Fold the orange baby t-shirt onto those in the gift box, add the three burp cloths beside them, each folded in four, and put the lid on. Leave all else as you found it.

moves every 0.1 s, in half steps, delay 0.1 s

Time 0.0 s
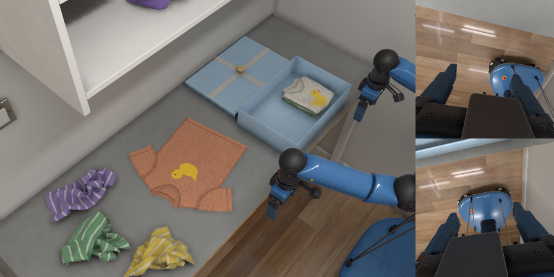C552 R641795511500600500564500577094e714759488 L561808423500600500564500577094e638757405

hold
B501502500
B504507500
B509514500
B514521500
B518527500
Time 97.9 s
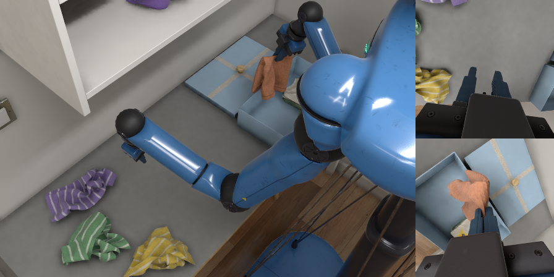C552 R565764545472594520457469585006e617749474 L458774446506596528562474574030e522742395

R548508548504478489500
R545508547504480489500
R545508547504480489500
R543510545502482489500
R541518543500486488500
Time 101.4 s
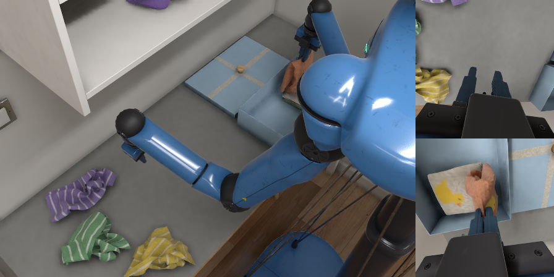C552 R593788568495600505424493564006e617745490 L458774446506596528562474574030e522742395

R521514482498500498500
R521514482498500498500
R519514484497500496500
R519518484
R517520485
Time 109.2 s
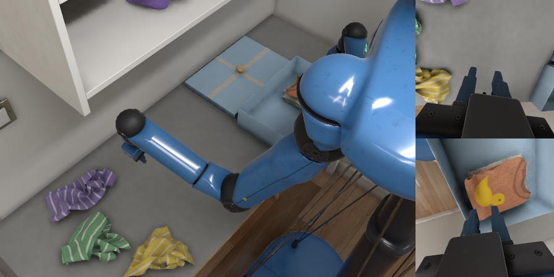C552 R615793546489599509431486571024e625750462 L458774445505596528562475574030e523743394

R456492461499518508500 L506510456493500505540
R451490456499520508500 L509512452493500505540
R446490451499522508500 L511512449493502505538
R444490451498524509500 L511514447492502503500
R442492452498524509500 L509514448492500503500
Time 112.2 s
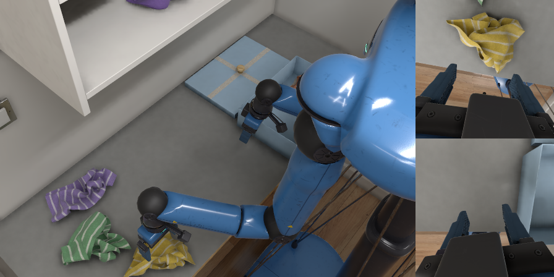C552 R537791481484598513550497587060e623750461 L471797385500600501564499577094e549750378

B499506500
B496517500
B494527500
B493534500
B492538500
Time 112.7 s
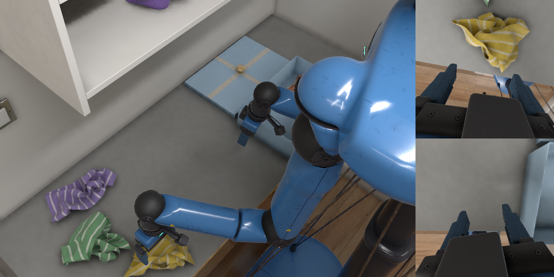C552 R535791476484598513550497587060e620750455 L468796380500600500564500577094e546750373

B492537500
B493531500
B495522500
B497512500
hold
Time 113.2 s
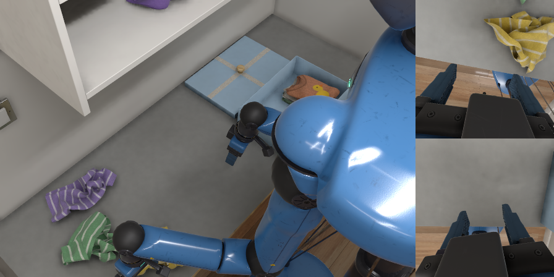C552 R525790457484598514550496587060e611750438 L458797361500600501564499577094e537750355

hold
hold
R500500498
hold
hold
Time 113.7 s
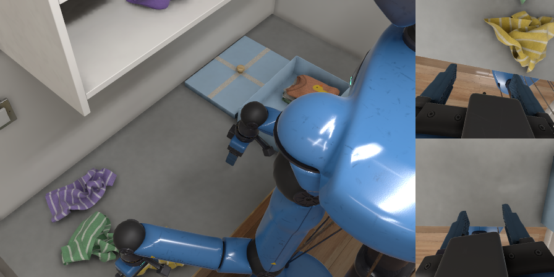C552 R525791458484598513550497587060e612750438 L459797362500600500564500577094e537750356

hold
hold
L500498502500502500460
L496500503500506500460
L492502503502512500460
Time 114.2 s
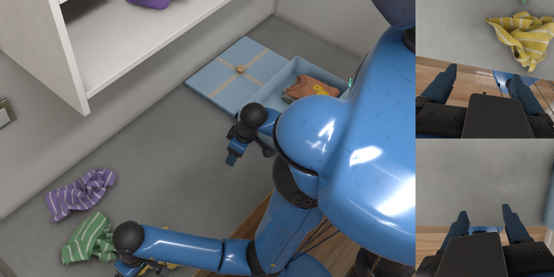C552 R525791458484598513550496587060e612750438 L459797362500600501565499576094e537750355

L489506504502518498500
L485506507504524497460
L483508509504528499465
L483510509504530499500
L484510511504532499500
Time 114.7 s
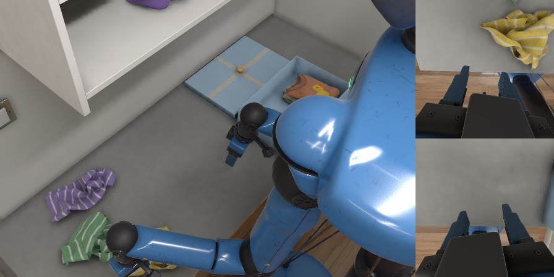C552 R525790458484598513550496587060e612750438 L456798363502600503578497563046e533750356

L484512511504532499500
L485514509504530499500
L485514509506530499500
L485514509506530499500
L485514509504530499500
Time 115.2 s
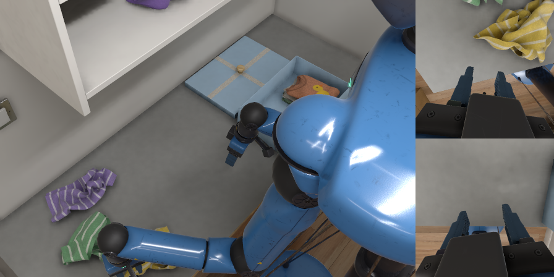C552 R525791458484598513550496587060e612750438 L451802366505600506593494537040e528749356

L487516508504530499500
L489518508506530501500
L489518508506530501500
L489518508506528501500
L489518508506528499500
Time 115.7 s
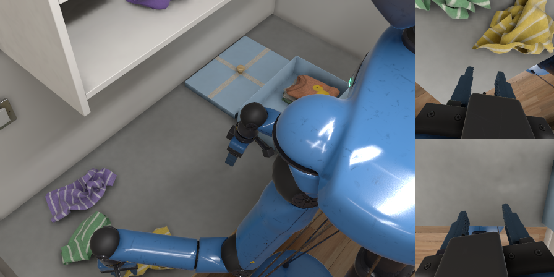C552 R525791458484598513550496587060e612750438 L447808369508599510600492505039e522748357

L491518508506528501500
L491518508506528501500
L493520507506528501500
L493520507506528501500
L495522505506528501500
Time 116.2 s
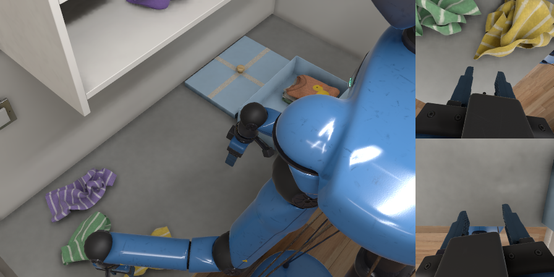C552 R525791458484598513550496587060e612750438 L445813371511599513597493478039e517746357

L495524505506528501500
L495524507506528501500
L496526509509530502500
L497528507509530502500
L497526505508526501500
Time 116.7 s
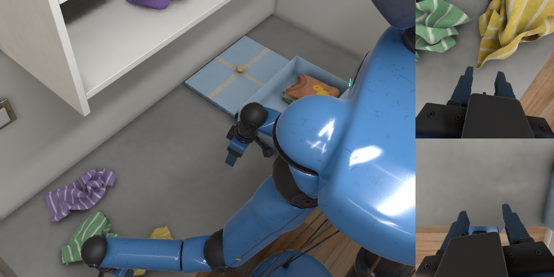C552 R525791458484598513550496587060e612750438 L444819373514598516589495454040e513745357

L499524504508524501500
L499520504506520501500
L499514504504514501500
L500506502
hold
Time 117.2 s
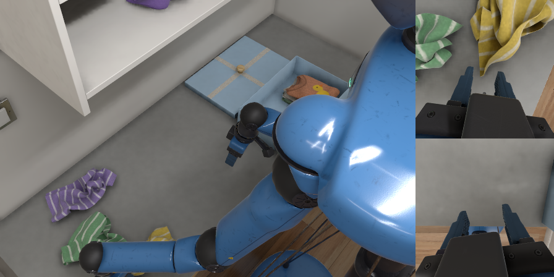C552 R525791458484598513550496587060e612750438 L443826374517597519577499436039e509743357

hold
L500500500
L500502500
L500508500
L500516500
L500520500
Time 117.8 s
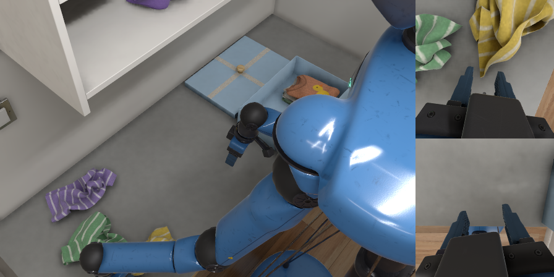C552 R525791458484598513550496587060e612750438 L443827374517597519577500436039e508743357

L500520500502500500500
L500520502
L500520502
L500512500
hold
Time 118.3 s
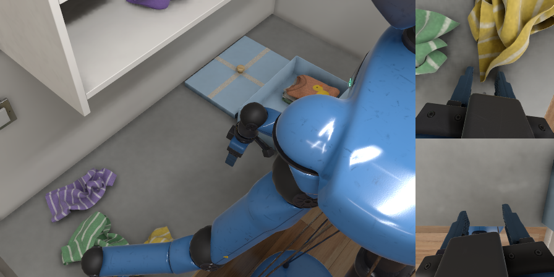C552 R525791458484598513550496587060e612750438 L443833374517596520577500436039e505742358

hold
hold
L502500500500500500460
hold
hold
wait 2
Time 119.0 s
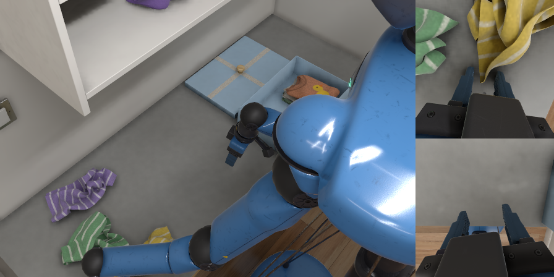C552 R525791458484598513550496587060e612750438 L443833374517596520577500436023e505741358

hold
hold
hold
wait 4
L500488502498502502500
L500478502496502503500
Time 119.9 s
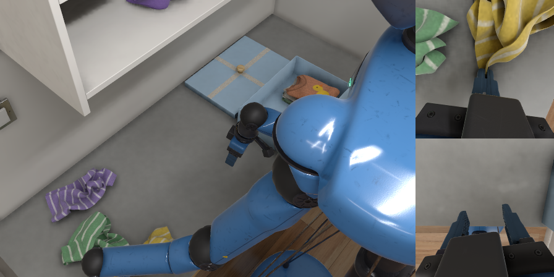C552 R525791458484598513550496587060e612750438 L443833374517597520577500436002e506742358

L503468504496500503500
L507462503494500503500
L507456507494500503500
L508452511497500505500
L510452512499500506500
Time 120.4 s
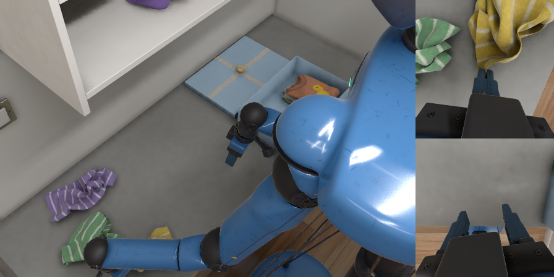C552 R525791458484598513550496587060e612750438 L444824375514598516576500436002e512745358

L513454514499498508500
L515458516500498510500
L515464516502500510500
L513472514501500508500
L508480511501498506500
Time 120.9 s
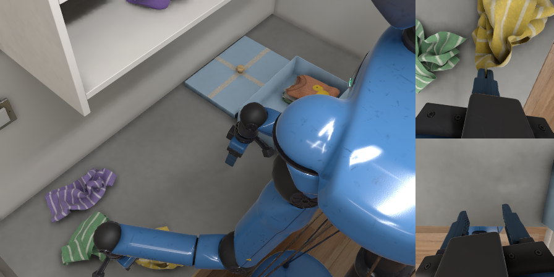C552 R525791458484598513550496587060e612750438 L448811379504599516577507436002e525748358

L505490505
hold
hold
hold
L500498500
R500500502500498500491 L502494502500500502500
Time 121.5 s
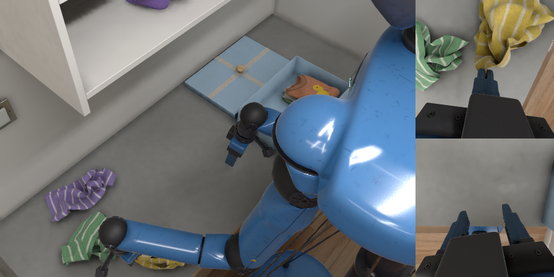C552 R525791458484598513550496587060e612750438 L449809381502599516577508437002e526748358

R501500504498494500500 L505482505
R499498508496490503500 L508470509501500504500
R500498512496486503500 L510456512501500506500
R501500516494484503500 L515446516503500506500
R499500516493480505500 L518440519503500508500
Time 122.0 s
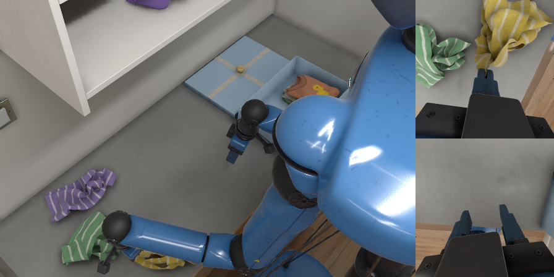C552 R525790460482598510544499590051e612750438 L450803382499599516577511437002e529749358

R499500518493478505500 L518438523503500508500
R499500518493478505500 L518436523503498508500
R499498518493478505500 L518438523504498509500
R500498520493478505500 L517440525504500509500
R500500520493478507500 L517442525504500509500
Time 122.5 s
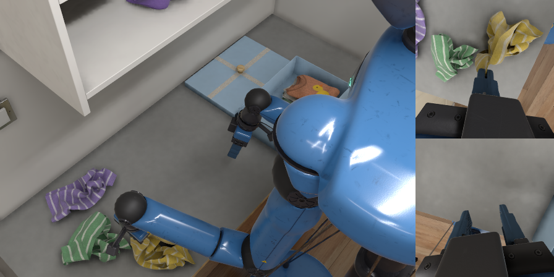C552 R525790465476597498522508597051e612750439 L456784389490598519576520438002e535750357

R499500518491478508500 L519442525506500509500
R501498518491478508500 L519442527506498511500
R501498518492476510500 L516444530506498511500
R501500518490476512500 L514444530506500513500
R500502520490476512500 L512442532506500513500
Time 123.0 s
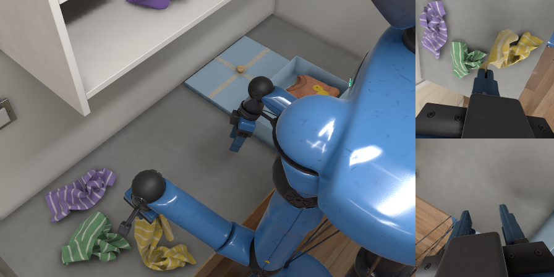C552 R525790470470594484499517599051e610750440 L460768397479595524574531440002e538750357

R500502520490476514500 L510444535508500513500
R500502520491476518500 L509446537509500515500
R502502520491476520500 L509446539509500517500
R502502520491476520500 L509448539509500515500
R499502518491478520500 L512450541509500515500
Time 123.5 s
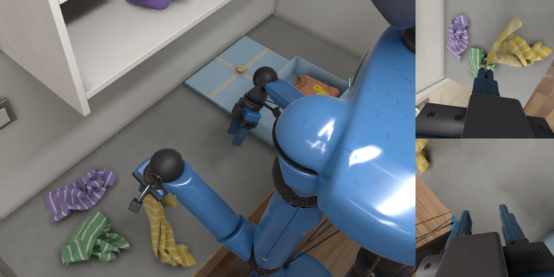C552 R525791475462587469476523594051e608750443 L463754405468590530569544443002e538750358

R499502516491478520500 L514456542509500515500
R499502516491478520500 L518460541508500513500
R499502514493480520500 L520464543508500511500
R498502513496482521500 L524468544508500511500
R498502513496482521500 L529470546508500511500
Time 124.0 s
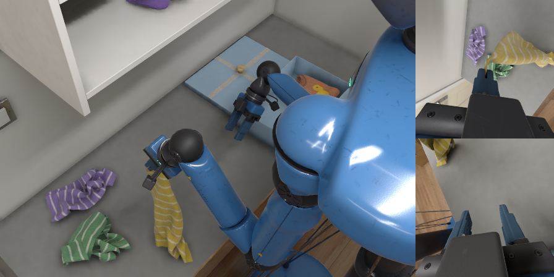C552 R524792480455576453452523585051e604749448 L467742417457583536563556447002e537750361

R498502513494482521500 L531470547508500511500
R500502512494482523500 L534472551508500509500
R498502513496484525500 L536476554508502509500
R498502511496484525500 L539476556508502509500
R498502511495484525500 L539478556509500506500
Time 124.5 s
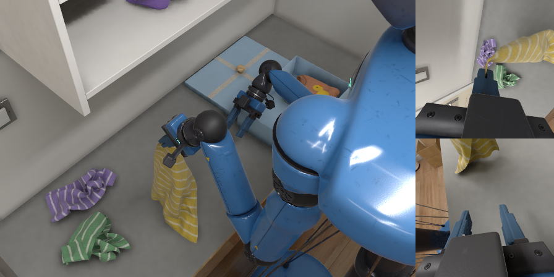C552 R524792484447561441433513573051e601748455 L477734432448575542557566451002e538750365

R498502509496486525500 L538484552507500505500
R497500507498490521500 L535488544505500505500
R499500504497492517500 L527490536505500505500
R499500504498494513500 L519494525505502503500
L510498510
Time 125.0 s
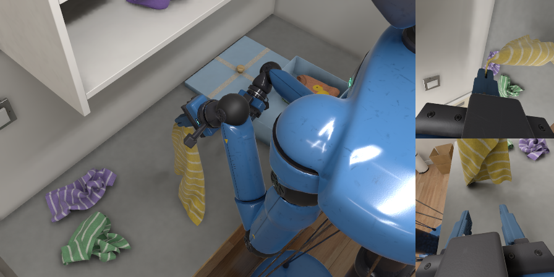C552 R523793486444548433424502565051e599747460 L485730444445570545553572455002e538749368

L502500502
hold
hold
hold
hold
